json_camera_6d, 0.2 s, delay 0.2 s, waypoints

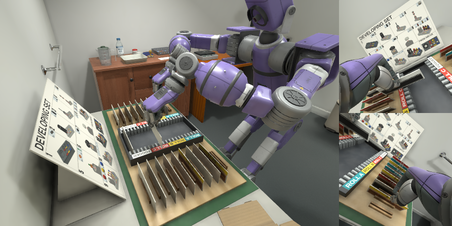R -40 -86 899, -1 85 52, -90 22 -38, 2, tips 15 35 124, 16 59 125, 7 44 74, -10 40 66. L -54 37 614, -8 84 54, 85 -23 47, 0, tips 15 -41 124, 17 -52 125, 6 -45 63, -10 -42 56. Base. Camera 1348, 0 -85 -52
{"right": {"position": [-0.040, -0.086, 0.899], "rotation": [0.439, 0.471, -0.765, -0.898, 0.221, -0.380], "gripper": 0.002, "thumb": [0.015, 0.035, 0.124], "index": [0.016, 0.059, 0.125], "middle": [0.007, 0.044, 0.074], "ring": [-0.010, 0.040, 0.066]}, "left": {"position": [-0.054, 0.037, 0.614], "rotation": [-0.514, -0.501, 0.696, 0.854, -0.226, 0.468], "gripper": 0.000, "thumb": [0.015, -0.041, 0.124], "index": [0.017, -0.052, 0.125], "middle": [0.006, -0.045, 0.063], "ring": [-0.010, -0.042, 0.056]}, "base": [0.000, 0.000, 0.000]}

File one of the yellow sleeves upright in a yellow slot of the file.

{"right": {"position": [-0.040, -0.086, 0.899], "rotation": [0.440, 0.471, -0.764, -0.898, 0.225, -0.378], "gripper": 0.002, "thumb": [0.015, 0.036, 0.124], "index": [0.016, 0.058, 0.125], "middle": [0.007, 0.044, 0.073], "ring": [-0.010, 0.040, 0.065]}, "left": {"position": [-0.131, 0.028, 0.630], "rotation": [-0.541, -0.510, 0.668, 0.834, -0.221, 0.506], "gripper": 0.001, "thumb": [0.016, -0.052, 0.120], "index": [0.018, -0.040, 0.121], "middle": [0.006, -0.045, 0.063], "ring": [-0.010, -0.042, 0.056]}, "base": [0.001, -0.001, 0.000]}
